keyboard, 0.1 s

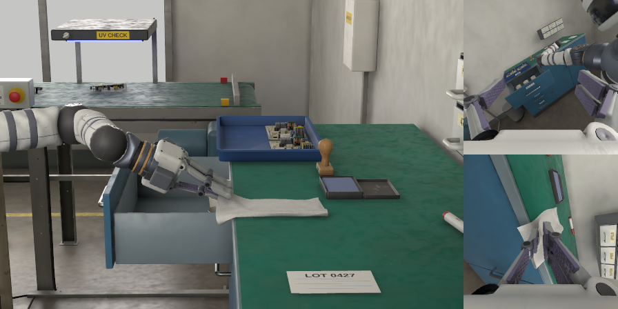R -19 446 1398, 90 43 7, 43 -85 -30, 8. L -824 232 1779, 93 11 -34, -35 41 -84, 120. Camera 1322, 0 26 97, 100 0 0

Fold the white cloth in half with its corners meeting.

R> a9 s1 z16
